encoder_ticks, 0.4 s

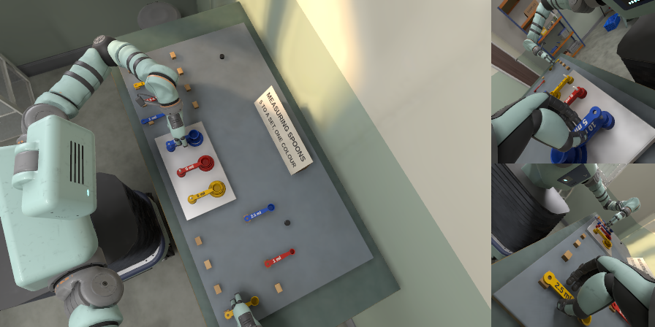R joints 64 118 -55 98 -55 90 54, 451 -440 33, 0 0 -100, 0 100 0, 24, tips 13 21 105, 18 58 105, 4 58 105. L joints 84 66 -36 120 -101 90 134, 483 98 70, -1 -1 -100, 1 100 -1, 9, tips 14 -28 104, 18 -49 105, 4 -50 105. Torso joints 51. Base. Camera 478 -265 898, 19 24 -95, 90 -42 8
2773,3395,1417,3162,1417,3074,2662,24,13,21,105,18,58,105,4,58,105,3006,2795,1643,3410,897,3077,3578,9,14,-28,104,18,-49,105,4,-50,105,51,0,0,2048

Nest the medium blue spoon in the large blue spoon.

2769,3390,1414,3162,1419,3064,2661,25,13,21,105,18,58,105,4,58,105,2981,2791,1634,3415,885,3057,3575,0,16,-41,100,17,-41,103,3,-46,104,51,0,0,2048
